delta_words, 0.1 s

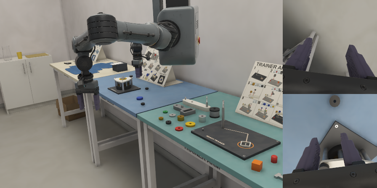R -54 496 2073, 0 100 0, -30 0 -95, 42. L -270 429 1236, 0 100 0, -97 0 25, 67. Base. Camera 601, -2 30 95, 100 7 0

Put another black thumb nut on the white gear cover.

R right 26 down 23 near 20 ccw 22 L right 0 B500500500
